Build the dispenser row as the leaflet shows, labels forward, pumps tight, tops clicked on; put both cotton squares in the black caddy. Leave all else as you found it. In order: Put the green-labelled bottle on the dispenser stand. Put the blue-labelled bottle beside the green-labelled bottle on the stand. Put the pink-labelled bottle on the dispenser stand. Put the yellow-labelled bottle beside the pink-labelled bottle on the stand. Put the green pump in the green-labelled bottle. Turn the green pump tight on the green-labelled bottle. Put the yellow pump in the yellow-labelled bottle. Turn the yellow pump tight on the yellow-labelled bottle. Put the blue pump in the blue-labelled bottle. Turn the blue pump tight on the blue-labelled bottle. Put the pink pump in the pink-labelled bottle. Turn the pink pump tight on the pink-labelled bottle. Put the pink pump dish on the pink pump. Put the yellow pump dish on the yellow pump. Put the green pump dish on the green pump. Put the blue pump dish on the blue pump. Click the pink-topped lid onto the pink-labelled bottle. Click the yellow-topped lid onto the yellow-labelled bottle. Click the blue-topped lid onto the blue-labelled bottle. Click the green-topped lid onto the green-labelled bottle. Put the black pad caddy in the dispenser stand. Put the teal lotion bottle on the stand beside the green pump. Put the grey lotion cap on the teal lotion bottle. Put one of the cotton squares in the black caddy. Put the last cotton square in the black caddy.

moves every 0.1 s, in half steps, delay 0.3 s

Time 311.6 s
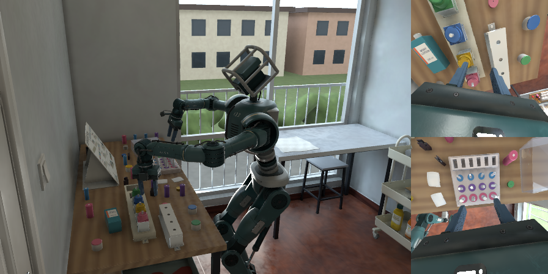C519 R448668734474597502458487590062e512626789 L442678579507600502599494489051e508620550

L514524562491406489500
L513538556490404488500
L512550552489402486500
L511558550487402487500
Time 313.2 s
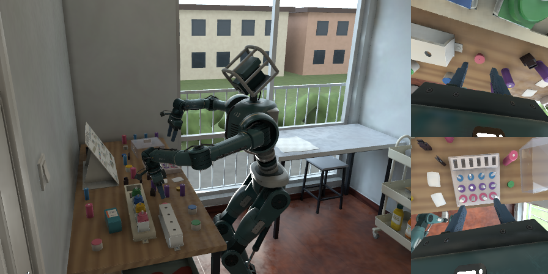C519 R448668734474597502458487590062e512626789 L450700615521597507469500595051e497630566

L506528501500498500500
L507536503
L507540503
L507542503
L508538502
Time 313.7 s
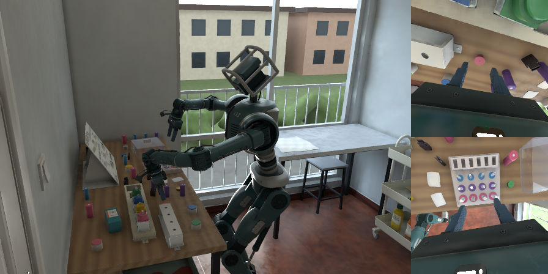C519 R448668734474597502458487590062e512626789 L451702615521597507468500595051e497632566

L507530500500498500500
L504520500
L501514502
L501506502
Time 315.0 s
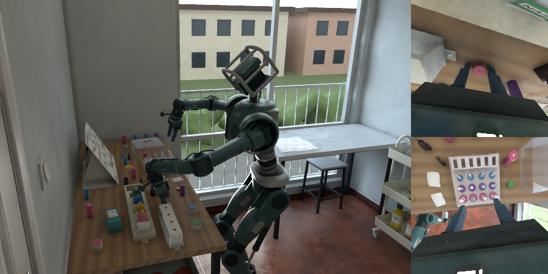C519 R448668734474597502458487590062e512626789 L453715616521597508467500594037e498638567

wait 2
L500490500e497488499
L499476498
L497456492498494501500
L495440482498486501500
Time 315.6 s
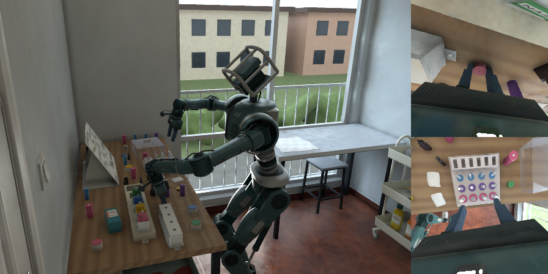C519 R448668734474597502458487590062e512626789 L453715616521597508467500594030e498638567

L491426468499474503500
L489418454498462501500
L486410445497454502500
L483406437497448502500e530454459
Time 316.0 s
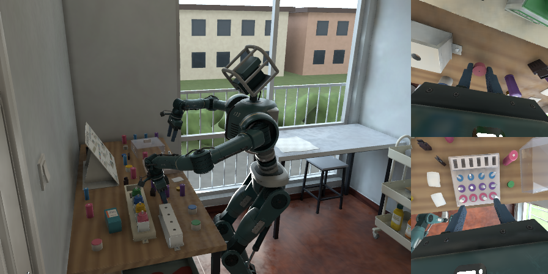C519 R448668734474597502458487590062e512626789 L453706614520598508462500593030e498633564

L481420427499446503500e533460459
L479442416501446502500e535472463
Re500504500 L477468405500450500500e530488469
L475486399500452500500e527492475
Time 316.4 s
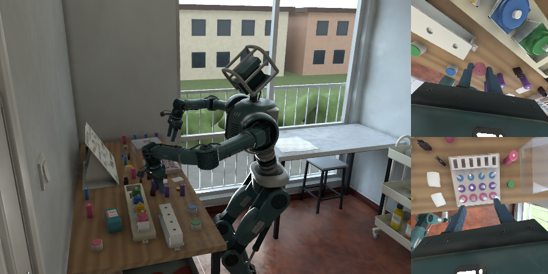C519 R448668734474597502458487590062e512626789 L449687602514598512434501575030e504624555

L476498397502452499500e521500481
L471498397503450501500e517500486
L474502393504450500500e507504493
L474502398504452500500e503502498
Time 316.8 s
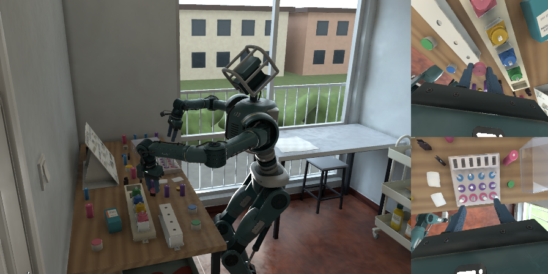C519 R448668734474597502458487590062e512626789 L445679582508598517410500544030e511620548

L480502418502462499500
L487502447502476499500
L493504474500488500500
hold
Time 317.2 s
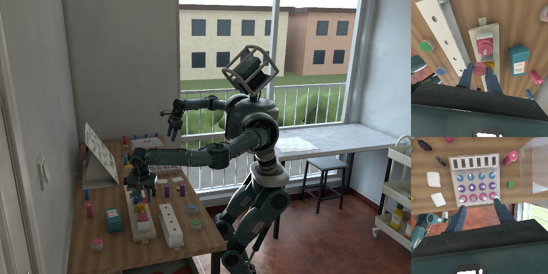C519 R448668734474597502458487590062e512626789 L439678559501598522400500508030e513621546

L498504501
hold
hold
hold
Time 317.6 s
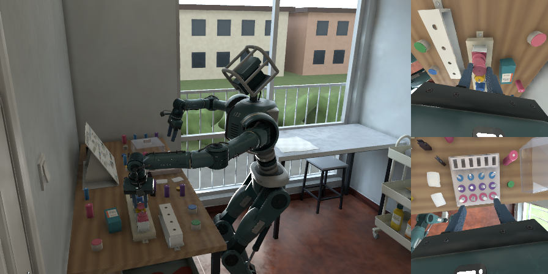C519 R448668734474597502458487590062e512626789 L437679552499597523400500496030e512621547

hold
L502504506
L501508513
L500512519
L500516522
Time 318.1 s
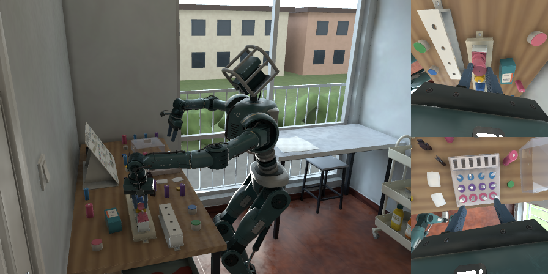C519 R448668734474597502458487590062e512626789 L437679552499597522400500496030e512621547

L500520519
L500520512
L500516504
L500512500500502500500
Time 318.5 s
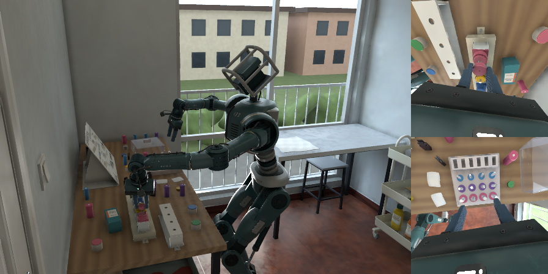C519 R448668734474597502458487590062e512626789 L437682556499597522400500497030e513622547

L500510500500516500500
L500508500500528500500
L500508500500534500500
L500506500500536500500
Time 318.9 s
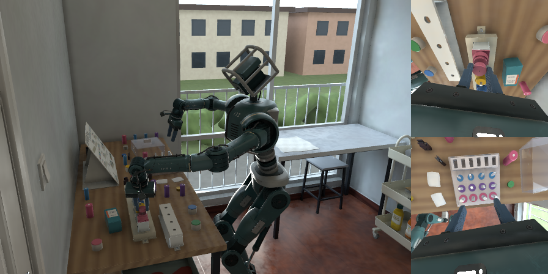C519 R448668734474597502458487590062e512626789 L437686557500597523400500499030e513624547

L501506502500536500500
L500504500500532500500
L500504500500520500500
hold
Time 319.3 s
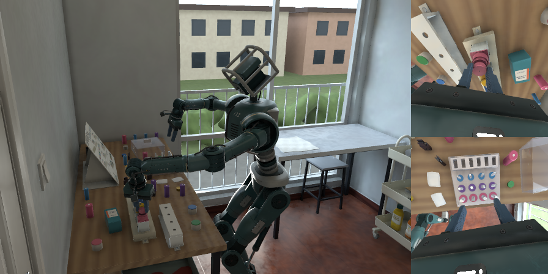C519 R448668734474597502458487590062e512626789 L437687557505597522403500524030e509625550

hold
L501512502
L501518502
L501524502
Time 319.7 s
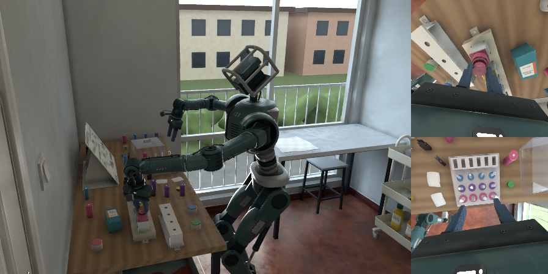C519 R448668734474597502458487590062e512626789 L437687557508597521407500536030e507625552

L501528502
hold
hold
L501520502
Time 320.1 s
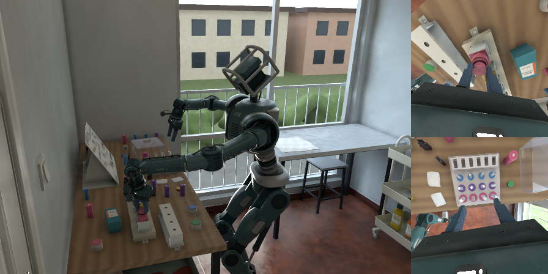C519 R448668734474597502458487590062e512626789 L437687557507597521407499536030e507626552

L501514502
L501504502e503494498
L501494502e501488497
L501490502
L500488500
L500492500
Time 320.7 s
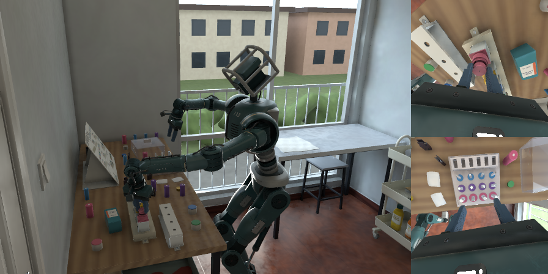C519 R448668734474597502458487590062e512626789 L437687557508597521407500536030e507625552

hold
hold
L500502500
L500508500
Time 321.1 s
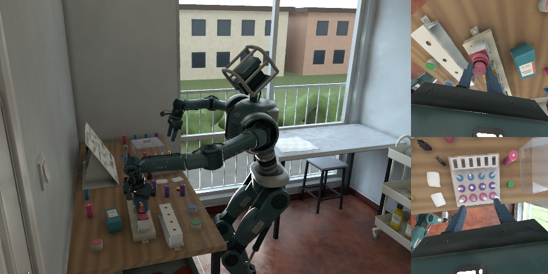C519 R448668734474597502458487590062e512626789 L437686557508597521407500536030e507624551

L500510500
L500510500
hold
L500502500500500500511
hold
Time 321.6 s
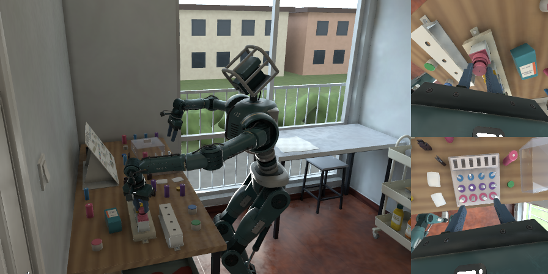C519 R448668734474597502458487590062e512626789 L437687557508597521407500536030e507624552

hold
hold
hold
hold
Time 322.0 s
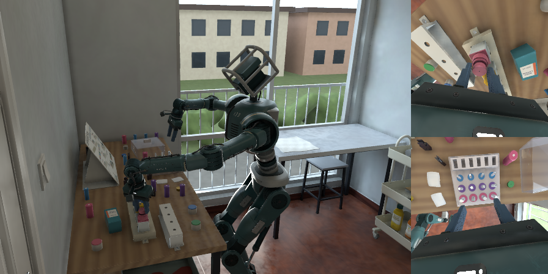C519 R448668734474597502458487590062e512626789 L437688557508597521407500536040e507625552

L501490502
L502480506498502501500
L506472524498512501500
L514474548498522501510
L519482573498532504500
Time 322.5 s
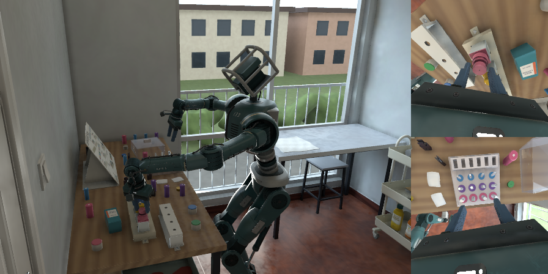C519 R448668734474597502458487590062e512626789 L437686557508597521407500536041e507624552

L524494592496540505500
L527500604496546505500e497492502
L530500612495550503500
L531498614497552502500
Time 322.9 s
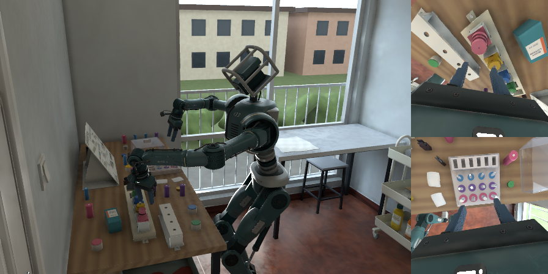C519 R448668734474597502458487590062e512626789 L440682570509598518415498553051e509622549

L531500614498552501500
L529502610497548499500
L528500606497546499500e462498544
L528500606497548499500e461494549
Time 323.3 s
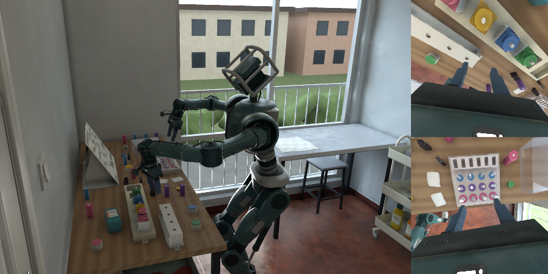C519 R448668734474597502458487590062e512626789 L446682591512599511437499578051e507621552

L529504610499550498500e459500558
L530514612501552497500e456510569
L527526609500552496500e457514578
L528542606500552496500e460518585
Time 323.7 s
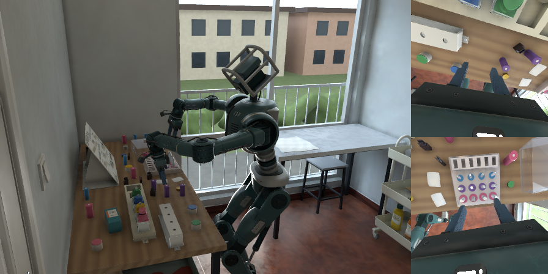C519 R448668734474597502458487590062e512626789 L453682618515599503474501597051e499621561

L527554604500552496500
L525556598501550494500
L524552589500546493500
L517538567501534494500
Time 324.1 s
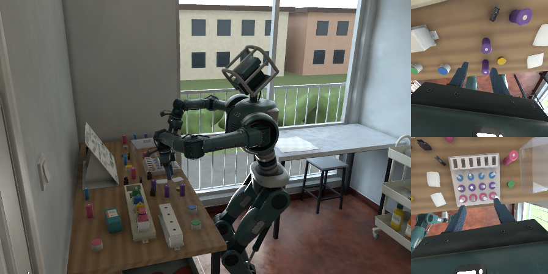C519 R448668734474597502458487590062e512626789 L459687639518598497509502600051e490624578

L512526545501522497500
L506514520
L503506508
hold
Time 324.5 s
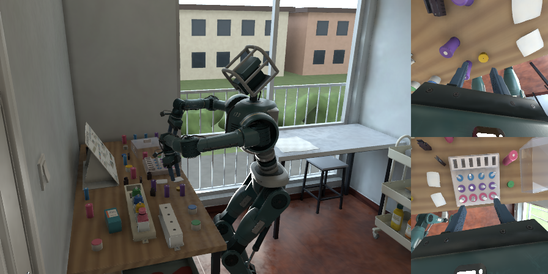C519 R448668734474597502458487590062e512626789 L464699659520597490543500590051e485631596

hold
hold
L500504500
L502512499502500499500
L503528498
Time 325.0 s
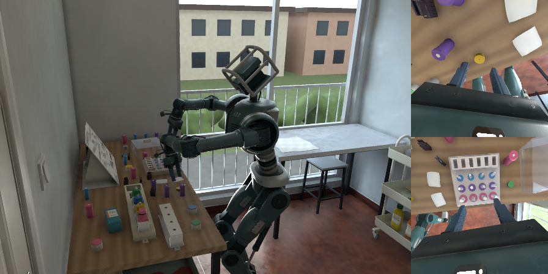C519 R448668734474597502458487590062e512626789 L464700660520597490545500589051e485632599

L505538497500498500500
L508542497
L508540497
L507536496e503512501
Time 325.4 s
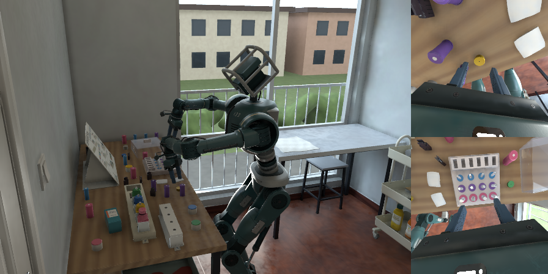C519 R448668734474597502458487590062e512626789 L465703660520597490545500589051e485634599

L505530497
L504520500
L503512501
L500504500
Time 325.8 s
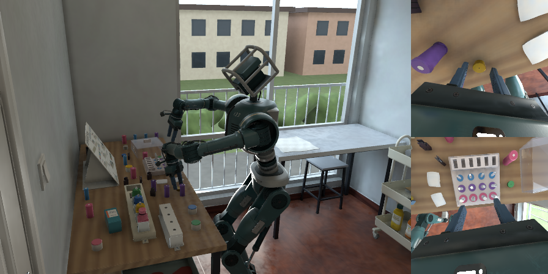C519 R448668734474597502458487590062e512626789 L466712659520597490544500590051e486638599

hold
L500500500
hold
L500500500500498500465
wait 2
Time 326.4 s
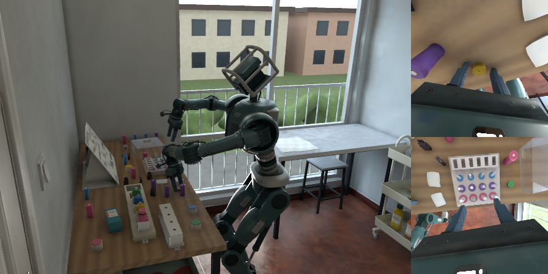C519 R448668734474597502458487590062e512626789 L467715659520597490544500590051e487639599

hold
hold
hold
hold
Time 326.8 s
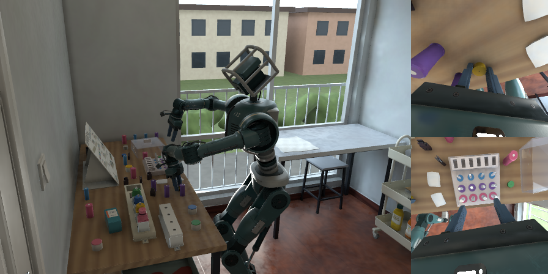C519 R448668734474597502458487590062e512626789 L467715659520597491543500590030e487639599

hold
L500490500
L501476497500502500500
L495454489501508502500
L489436476503516501500
L482424457503526501500
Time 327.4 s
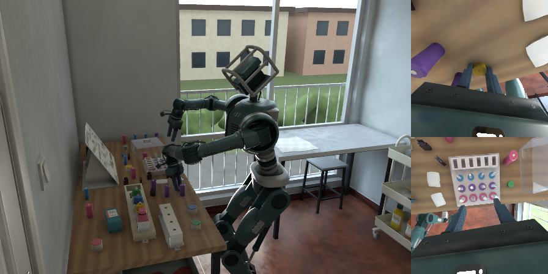C519 R448668734474597502458487590062e512626789 L467714659520597490543500590030e487639599

L475422443504536502500e501444450
L470416431502542503500
L468414425501546502500
L467426419501548502500
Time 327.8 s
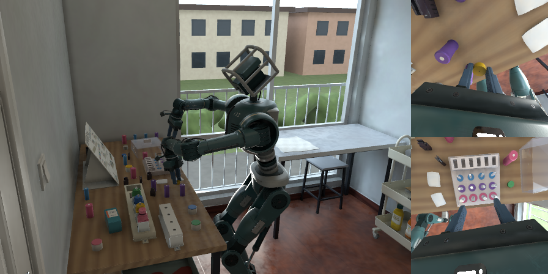C519 R448668734474597502458487590062e512626789 L465701654518598490554499584030e486632593

L462442412501548502500
L457464401501548502500
L455484393499548503500
L452496393497546502500e528488448
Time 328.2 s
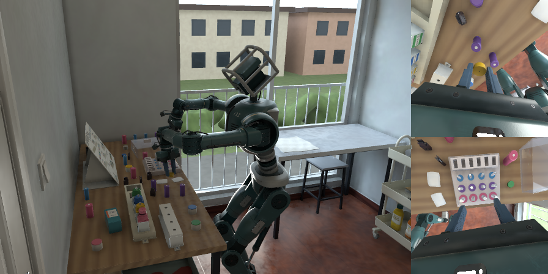C519 R448668734474597502458487590062e512626789 L459685640513598487576499565030e488620580

L453500395497544502500e525486458
L454500392496546500500
L453500390496548500500
L453500390496548500500
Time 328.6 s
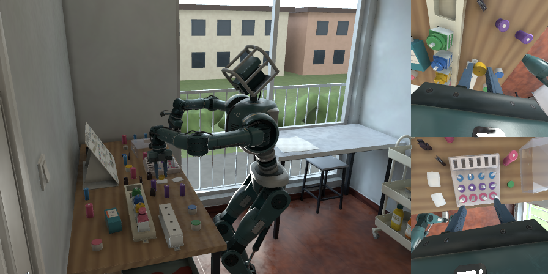C519 R448668734474597502458487590062e512626789 L449678618506599484594500534030e494617568

L457502397496544500500
L466502422496534500500
L476502449497522499500
L489502476497512499500e503492498
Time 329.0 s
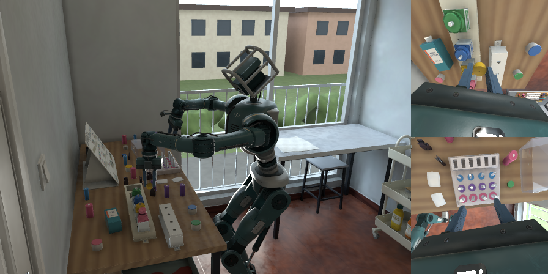C519 R448668734474597502458487590062e511627789 L438678592499598480600500495030e500616560

L496504493498504501500e502492499
L501502502e502498499
hold
L500502500
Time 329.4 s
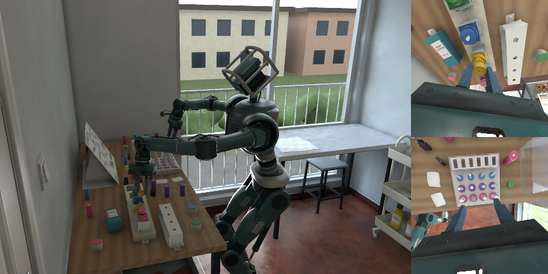C519 R448668734474597502458487590062e511627789 L432679579495597478597500477030e502616557

hold
hold
hold
L498504497
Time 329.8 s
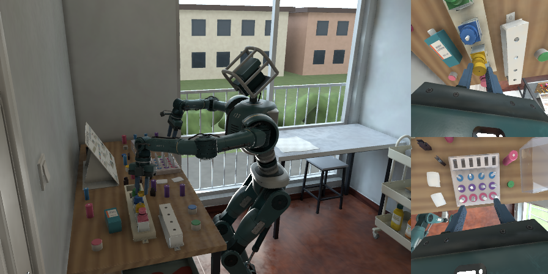C519 R448668734474597502458487590062e511627789 L432679579495597478597500477030e502616557

L497506492
L496510483
L496514479
L496518483
L496518491
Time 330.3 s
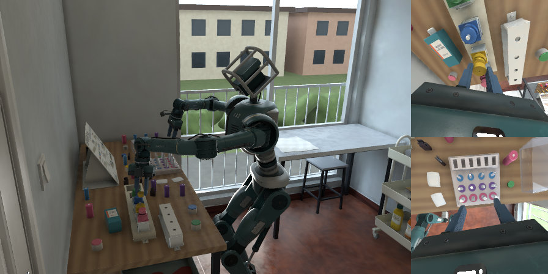C519 R448668734474597502458487590062e511627789 L432680578495597478597500477030e502616557

L498516497
L499512498500502500500
L500510500500514500500
L500508500500528500500
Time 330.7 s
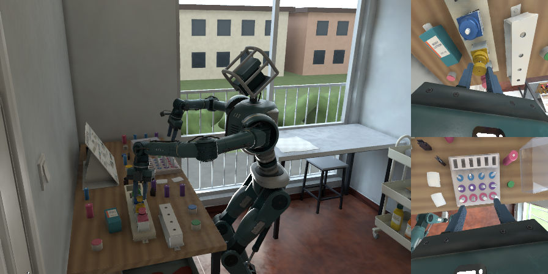C519 R448668734474597502458487590062e511627789 L431684575495597478597500477030e502618557

L500508500500534500500
L500510500501536502500
L500510500500536500500
L499512498500534500500
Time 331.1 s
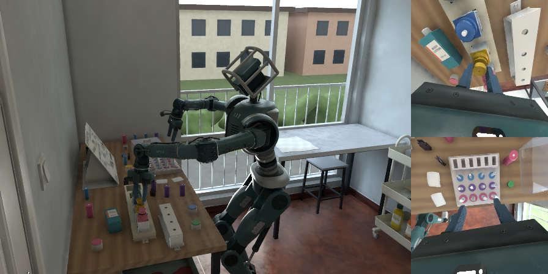C519 R448668734474597502458487590062e511627789 L431685575493597478594500467030e503619556

L499512498502522499500
hold
hold
L500508500
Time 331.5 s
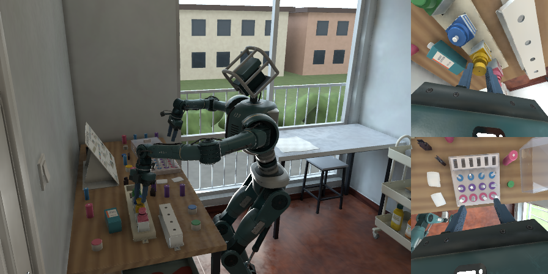C519 R448668734474597502458487590062e511627789 L431686575487597481583500444030e505620553

L500512500
L499518498
L499524498
L501526497e498502501
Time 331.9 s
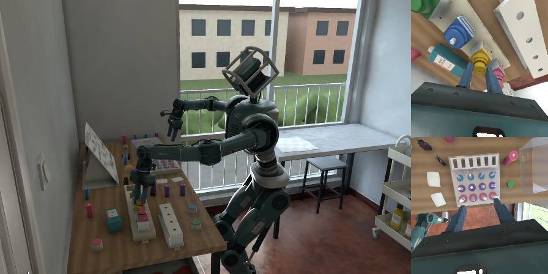C519 R448668734474597502458487590062e511627789 L431687575486597482581500441030e506620553

L501528497
hold
hold
L499520498
